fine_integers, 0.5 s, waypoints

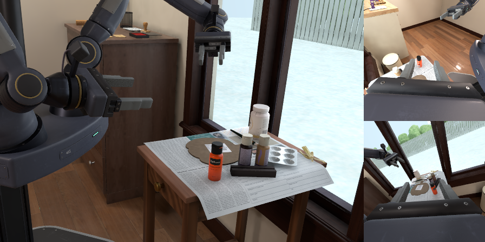R 406 -157 277, 59 79 -13, 75 -60 -28, 75. L 480 218 290, 17 -88 -44, -99 -14 -9, 47. Camera 701 -828 484, -26 90 -34, 95 29 5
40628,-15744,27704,-18277,-6113,-13820,7500,47978,21773,29001,16444,-15147,11181,4746

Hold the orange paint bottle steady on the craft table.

46014,-8186,16949,-18985,-8149,-14659,7500,53263,10536,24795,14984,-21201,5985,4746
